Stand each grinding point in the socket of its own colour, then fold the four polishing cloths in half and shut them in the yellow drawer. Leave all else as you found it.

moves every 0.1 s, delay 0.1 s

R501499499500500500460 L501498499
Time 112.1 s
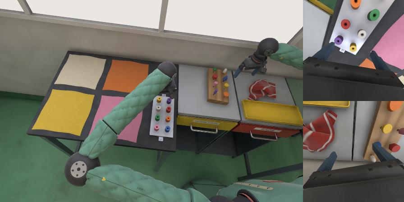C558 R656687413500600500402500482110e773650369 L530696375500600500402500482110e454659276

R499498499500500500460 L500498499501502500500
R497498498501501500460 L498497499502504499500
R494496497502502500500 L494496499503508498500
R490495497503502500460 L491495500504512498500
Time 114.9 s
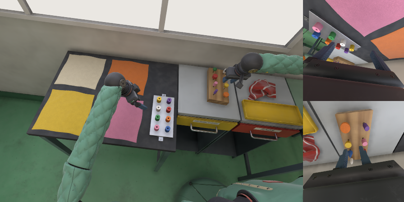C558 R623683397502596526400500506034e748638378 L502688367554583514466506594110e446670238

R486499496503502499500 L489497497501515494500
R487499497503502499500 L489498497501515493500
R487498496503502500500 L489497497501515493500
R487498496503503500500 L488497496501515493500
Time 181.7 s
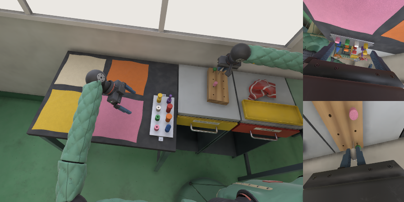C558 R619686421505594534401500513017e741642382 L492687361570570490514500599110e447672242

R452495485
R453496486
R453496486
R454495486
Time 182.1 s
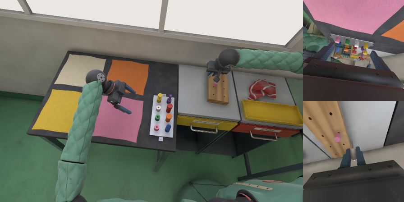C558 R599684409505594534401500514017e721638386 L492687361570570490514500599110e447672242

R453495485
R452495485e454494515
R452495486
R453494486501500501500
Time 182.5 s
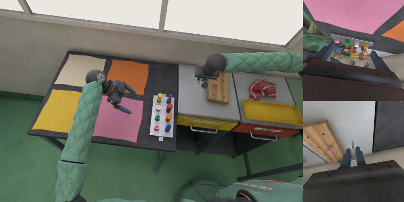C558 R581683398505594534401500514017e703635386 L492687361570570490514500599110e447672242

R453495486
R453495486
R453496486
R454496486
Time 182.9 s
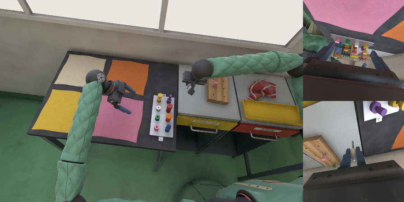C558 R564681387504594534401500514017e684633384 L492687361570570490514500599110e447672242

R453495485
R452495485
R452495485
R453496486
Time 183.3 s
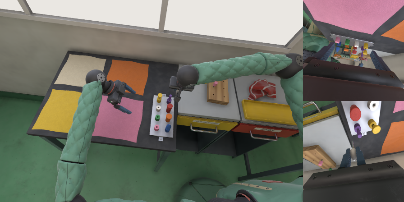C558 R548680378504594534401500514017e670631381 L492687361570570490514500599110e447672242

R456497487
R467505490
R479513493
R488519495
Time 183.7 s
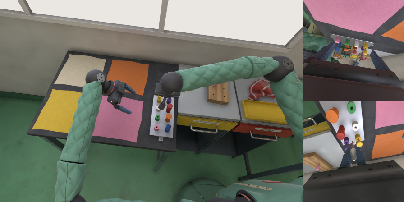C558 R531682367505594534401500514017e652632375 L492687361570570490514500599110e447672242

R490520495
R493516497
R495511498
R498505498
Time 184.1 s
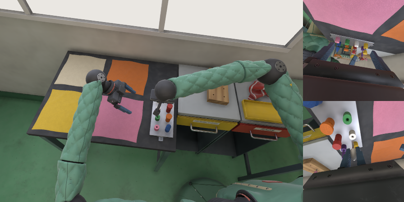C558 R528689365504594534401499514017e649635375 L492687361570570490514500599110e447672242

R500500498500500500500
hold
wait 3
R501499498
R501500498
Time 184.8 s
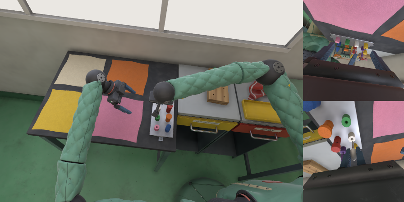C558 R527691365504594534401500514017e648636375 L492687361570570490514500599110e447672242

R502501498
R502502499
R501503499
R501504499
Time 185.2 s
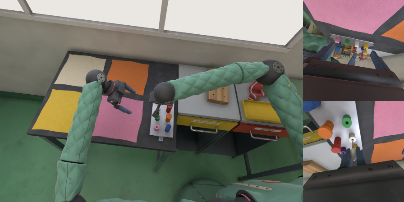C558 R527692365504594534401500514017e648636375 L492687361570570490514500599110e447672242

R501504498
R501504498
R500504499
R501504499
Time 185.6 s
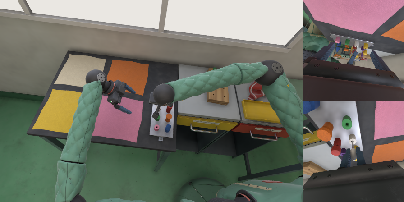C558 R527694365504594534401500513017e648637376 L492687361570570490514500599110e447672242

R501504499
R501504499
R501504499
R501504499
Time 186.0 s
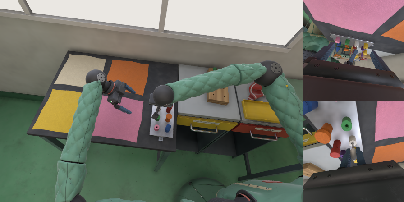C558 R527697365504594534401500513017e648639376 L492687361570570490514500599110e447672242

R501504499
R501504498
R501504498
R501502499
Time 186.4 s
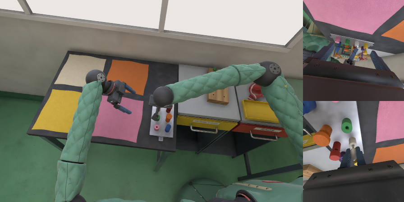C558 R527699365504594534401500514017e648640376 L492687361570570490514500599110e447672242

R501501499
R501501499
R501501499
R501501499
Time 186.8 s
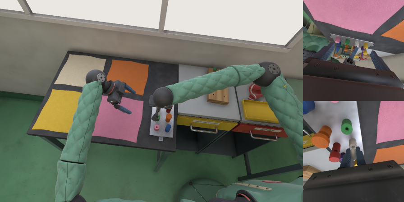C558 R527700365504594534401499514017e648640376 L492687361570570490514500599110e447672242

R501502499
hold
R501498499
hold
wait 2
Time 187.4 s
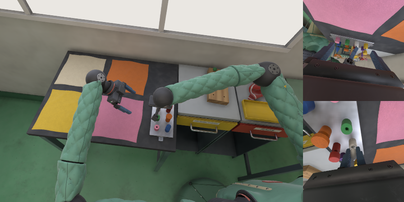C558 R527700365504594534401500514017e648640376 L492687361570570490514500599110e447672242

hold
hold
R501499499500500500512
hold
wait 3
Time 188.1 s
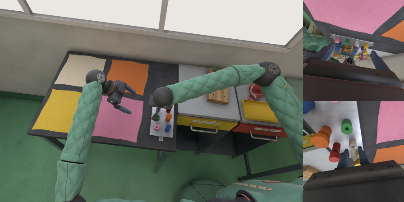C558 R527700365504594534401500514029e648641376 L492687361570570490514500599110e447672242

hold
hold
hold
R501492499
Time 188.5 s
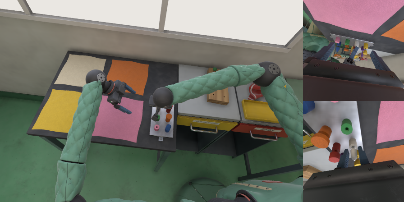C558 R527700365504594534401500514029e648640376 L492687361570570490514500599110e447672242

R501485499
R501476499
R503471499
R511470503
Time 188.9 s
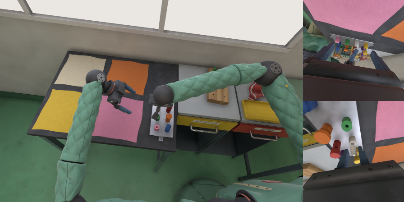C558 R527694365504594534401500513029e649636375 L492687361570570490514500599110e447672242

R522474507500500500513
R534483512
R542491514
R545497516
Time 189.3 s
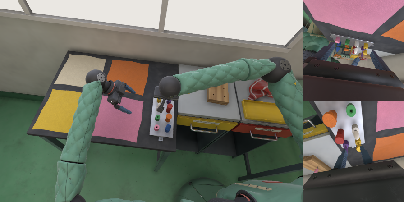C558 R534685370504594534401500513042e656633377 L492687361570570490514500599110e447672242

R544498515
R545499516
R546498516
R545498515
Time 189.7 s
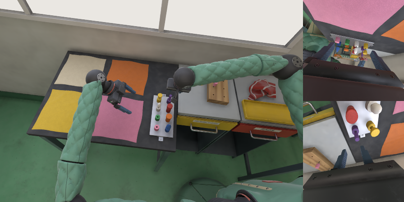C558 R550685382504594534401500513042e673634383 L492687361570570490514500599110e447672242

R544498515
R545499516
R544499516
R546498516
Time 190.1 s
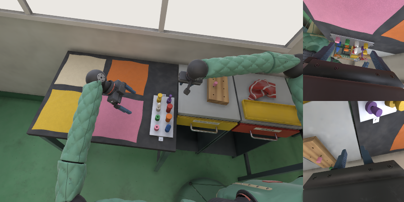C558 R568685395504594534401500513042e694636386 L492687361570570490514500599110e447672242

R545498515
R546498516
R546498517
R545499515
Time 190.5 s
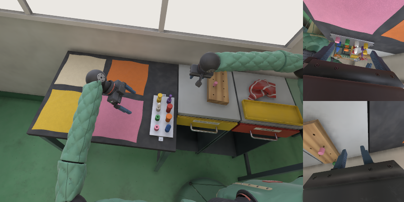C558 R584685407504594534401499513042e710638387 L492687361570570490514500599110e447672242

R545499515
R546499516
R544498516
R545498516
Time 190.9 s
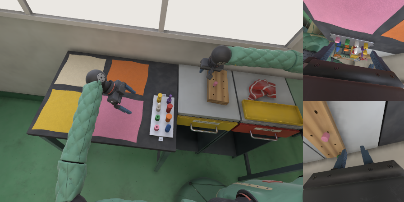C558 R599685419504594534401500513042e725640385 L492687361570570490514500599110e447672242

R545499515
R543503514
R540508514
R528515510e511510496
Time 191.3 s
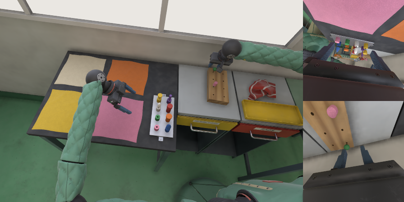C558 R615686430504594534401500513042e737644383 L492687361570570490514500599110e447672242

R516520505
R507524501
R502524499
R500519499
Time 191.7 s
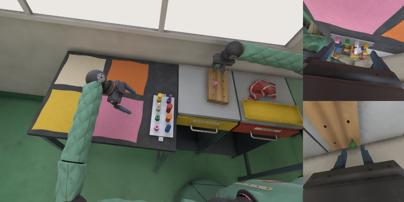C558 R620695434504594534401500513042e740648384 L492687361570570490514500599110e447672242

R501512499
R501506498
hold
hold
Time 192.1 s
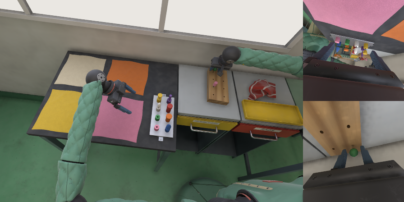C558 R620700434504594534401500513042e741650384 L492687361570570490514500599110e447672242

hold
R501498499500500500495
hold
hold
R500499499500500500495
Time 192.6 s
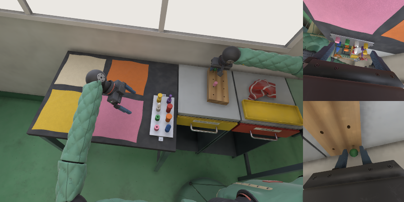C558 R620700434504594534401500513037e740650384 L492687361570570490514500599110e447672242

hold
R501499499500500500495
hold
R501498499500500500495
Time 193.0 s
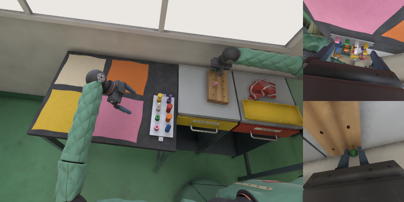C558 R620700434505594534401500514027e740650384 L492687361570570490514500599110e447672242

hold
R500498499500500500495
hold
R501499499500500500495
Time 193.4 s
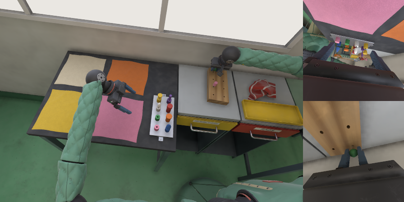C558 R620700434505594534401500513023e740650384 L492687361570570490514500599110e447672242

hold
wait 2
R501494499
R501488499
R500480498
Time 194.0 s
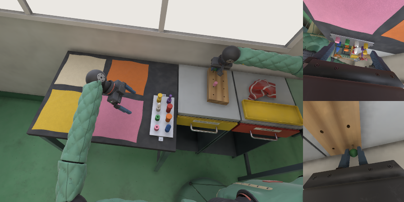C558 R620699434505594534401500513023e740649384 L492687361570570490514500599110e447672242

R499474498
R492470495
R482473490
R470482484
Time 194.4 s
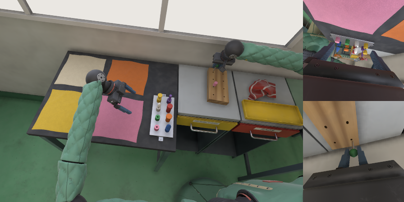C558 R617688431505594534401500513023e737644383 L492687361570570490514500599110e447672242

R462490481
R458495479
R457496478e467495516
R458497478e467495515
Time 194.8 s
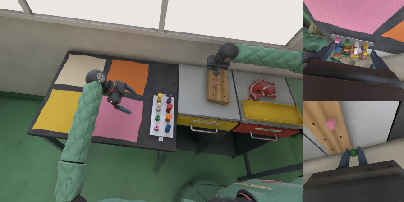C558 R603686419505594534401500514023e726640385 L492687361570570490514500599110e447672242

R458497478e465495515
R457497478
R458497478
R458497478
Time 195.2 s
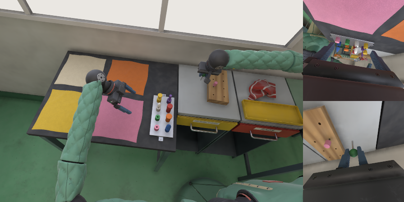C558 R588685406505594534401500514023e712637386 L492687361570570490514500599110e447671242

R458497478
R458496478
R457496478
R458496478
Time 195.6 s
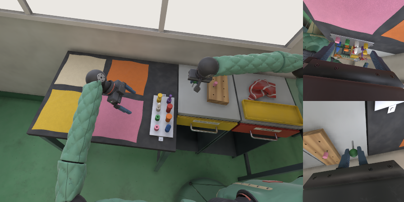C558 R573684392505594534401500514023e696635386 L492687361570570490514500599110e447671242

R458497478
R457497478
R458497478
R458497478
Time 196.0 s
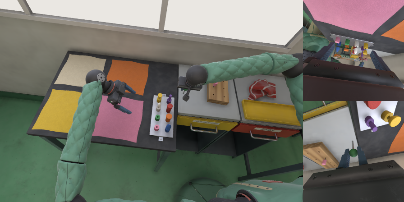C558 R558683379505594534401501514023e679633384 L492687361570570490514500599110e447671242

R458497479
R457497478
R457496478
R458496478
